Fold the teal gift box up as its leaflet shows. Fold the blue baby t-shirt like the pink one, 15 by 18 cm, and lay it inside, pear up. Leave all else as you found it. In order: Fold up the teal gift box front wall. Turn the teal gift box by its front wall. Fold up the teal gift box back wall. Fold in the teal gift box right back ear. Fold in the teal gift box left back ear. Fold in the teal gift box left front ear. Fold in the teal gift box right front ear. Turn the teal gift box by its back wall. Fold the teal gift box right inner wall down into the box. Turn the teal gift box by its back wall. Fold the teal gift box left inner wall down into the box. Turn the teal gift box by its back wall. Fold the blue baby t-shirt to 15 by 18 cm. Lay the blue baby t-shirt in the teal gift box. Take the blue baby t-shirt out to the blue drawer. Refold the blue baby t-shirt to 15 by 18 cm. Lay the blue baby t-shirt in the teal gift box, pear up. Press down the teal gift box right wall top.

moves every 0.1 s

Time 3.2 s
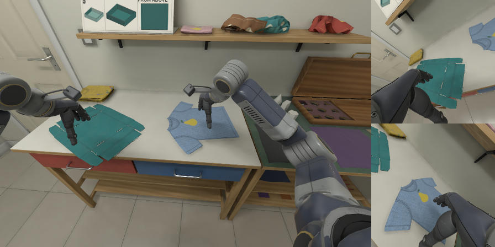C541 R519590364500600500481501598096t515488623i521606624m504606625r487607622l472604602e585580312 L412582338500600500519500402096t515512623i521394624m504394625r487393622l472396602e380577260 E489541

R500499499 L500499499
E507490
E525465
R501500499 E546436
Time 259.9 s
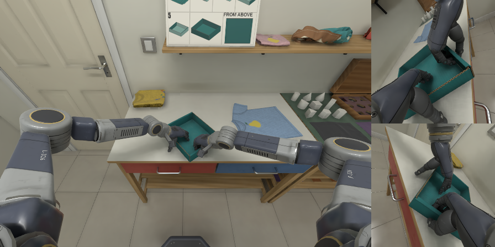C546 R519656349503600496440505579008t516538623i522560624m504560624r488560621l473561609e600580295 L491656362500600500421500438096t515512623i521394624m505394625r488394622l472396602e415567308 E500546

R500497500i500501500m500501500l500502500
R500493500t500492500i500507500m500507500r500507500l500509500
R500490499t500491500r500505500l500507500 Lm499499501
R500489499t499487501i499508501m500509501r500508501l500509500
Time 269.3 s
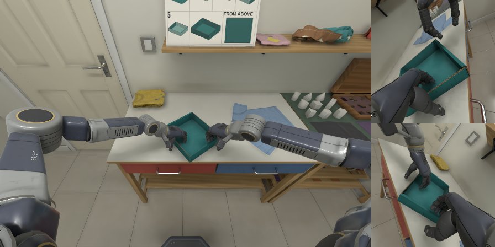C546 R534634347499600502445498583042t515519624i521576625m504575626r488576621l473577609e613568283 L488652359500600500420500440076t515496626i521407626m504402626r488403622l472403606e411565305 E500546

R528484498502507501500t500496500i500502500m500504500r500504500l500504500 L497497495t500509497i500499498m500504499r499505500l500504502
R530486498502507501500t500496500i500503500m500504500r500504500l500504500 L497498495t500501499i500502500m500505500l500501501
R531487497502507501500t501496500i500503500m500503500r500504500l500503500e513492476 Lt500496500i500505500m500505500r500505500l500504502
R532489497501507501500i500503500m500502500l500502500e511492477 L499499497t500495500m500505500r500504500
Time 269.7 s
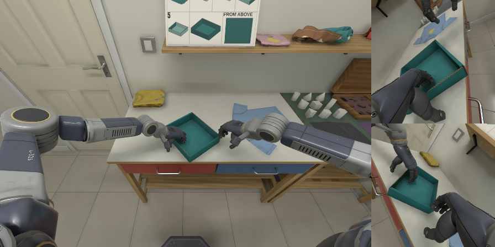C546 R547628346498600505454494589050t515514624i521579625m504579626r488580621l472582609e620565272 L488652357500600500420500440076t515500625i521410625m504408625r487408622l472407608e409564304 E500546

R532492497501506500500t500497500i500503500m500503500r500503500l500503500e510491478 Lt500496500i500505500m500505500r500505500l500505502
R532494498501506500500t500498500 Lt500496500m500505500r500504500
R533495498501506500500t500497500i500503500m500503500r500502500l500502500 Lt500496500i500505500m500505500r500505500l500505501
R532495498501506500500i500502500l500501500 Lt500496500m500504500r500504500
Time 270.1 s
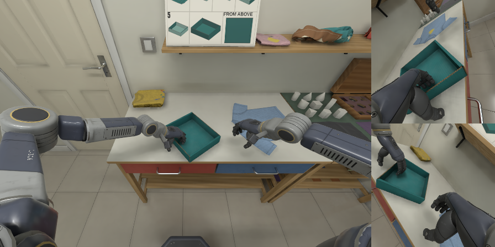C546 R562625346498600507463493592056t515511624i521583625m504583626r488583621l473585609e624562261 L488652357500600499420500440065t515494624i521415625m504414625r487414622l472413610e409563304 E500546

R531496498501506500500t500497500i500502500m500502500r500502500l500502500 Lt500496500i500505500m500505500r500505500l500503500
R530496498501506500500e505495481 Lt500496500i500504500m500504500r500504500l500503500
R528496498500506500500t500498500i500502500m500502500r500503500l500502500 Lt500496500i500505500m500505500r500505500l500504500
R527496498500505500500 Lt500496500i500504500m500504500r500504500
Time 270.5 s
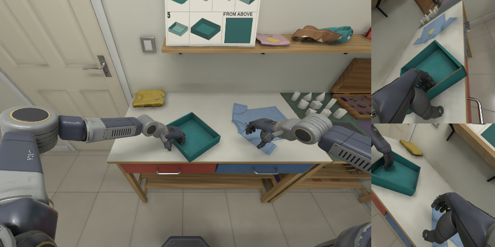C546 R575623345498600508471492595061t515509624i521584625m504585625r488585621l472588609e626560253 L488652357500600499420500440055t515490624i521420625m504420625r487420622l472417610e409563304 E500546

R524496498501504500500 Lt500496500m500503500l500503500
R514498498 Lt500496500
R504499499500501500500 Lt500498500i500501500
Lt500492500i500505500m500503500
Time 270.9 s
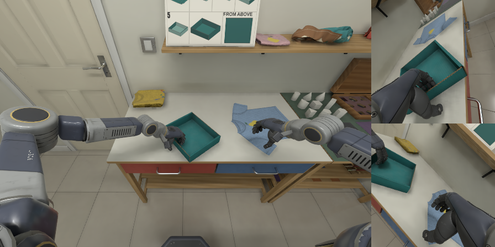C546 R580622345498600508474491596062t515508624i521585625m504585625r488586621l472588609e626560248 L488652357500600499420500440049t515486624i521423625m504422625r487421622l472420610e409563305 E500546

Lt500497500i500501500m500501500
Lt500499500i500499500
Lt500502500m500499500
R499499498 Lm500499500
R498498497
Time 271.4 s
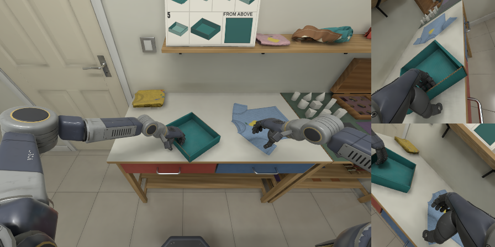C546 R580622345498600508474492596062t515508624i521585625m504585625r488586621l472588609e627560248 L488652357500600499420500440046t515484625i521423625m504423625r487421622l472420610e409563304 E500546

hold
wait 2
Lt500495500i500505500m500505500r500505500l500503500
hold
Lt500498500i500501500m500501500l500505500
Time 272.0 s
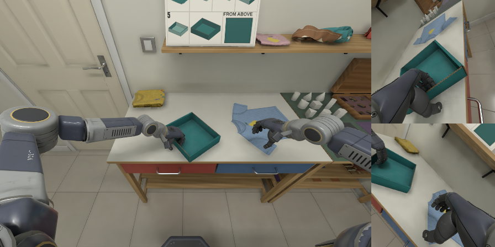C546 R580622345498600508474492596062t515508624i521585625m504585625r488586621l472588609e627560248 L488652357500600499420500440039t515481625i521426625m504426625r487425622l472422610e409563304 E500546

Lt500491498i500504499m500502499r500502500
Lt500496500i500505500m500505500r500505500l500503500
Lt500497500i500504500m500504500r500505500l500503500
Lt500498501i500503501m500504501r500505500l500504500
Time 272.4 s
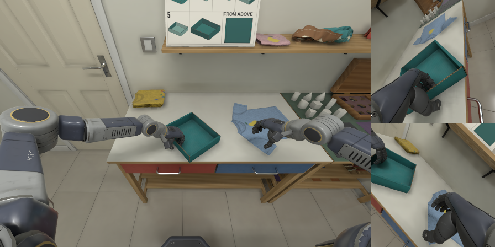C546 R580622345498600508474492596062t515508624i521585625m504585625r488586621l472588609e627560248 L488652357500600499420500440030t515475624i521431625m504430625r487430622l472426610e409563304 E500546

Lt500497500i500504500m500504500r500505500
Lt500496500i500505500m500505500r500505500l500504500
Lt500496500i500506500m500505500r500505500l500505500
Lt500496500i500505500m500505500r500505500l500505500
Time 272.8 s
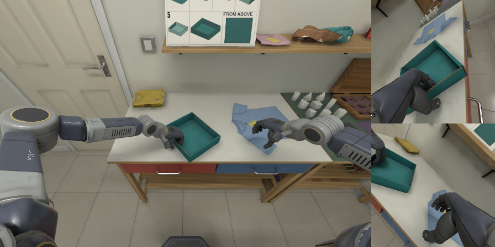C546 R580622345498600508474492596062t515508624i521585625m504585625r488586621l472588609e627560248 L488652357500600499420500440021t515472624i521436625m504435625r487436622l472431610e409563304 E500546

Lt500496500i500505500m500505500r500505500l500506500
Lt500496500i500505500m500505500r500505500l500506500
Lt500496500i500505500m500505500r500505500l500506499
Lt500496500i500506500m500505500r500505500l500506499
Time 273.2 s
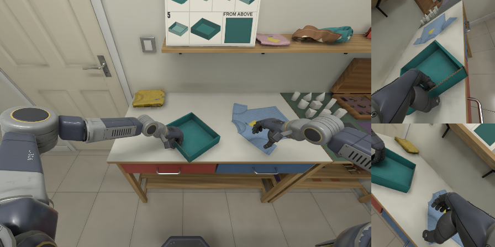C546 R580622345498600508474492596062t515508624i521585625m504585625r488586621l472588609e627560248 L488652357500600499420500440010t515467624i521442626m504441625r487442622l472439609e409563304 E500546

Lt500495500i500506500m500505500r500506500l500506500
Lt500495500i500506500m500505500r500505500
Lt499495500m500505500l500505500
Lt500497499i500504499m500501500l500506500
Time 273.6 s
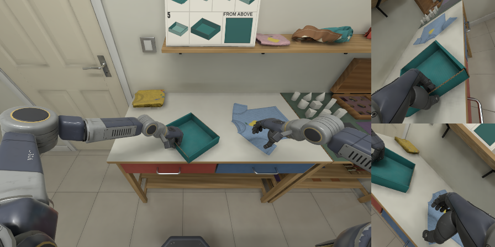C546 R580622345498600508474492596062t515508624i521585625m504585625r488586621l472588609e627560248 L488652357500600500420500440001t515463625i521447626m504447626r487447622l472445609e409563304 E500546

L499500499t501489496i500507497m500502498r500503499l500506500
Lt502480492i499511495m500504497r501504498
Lt502477490i499512494m500505497l501502499
hold
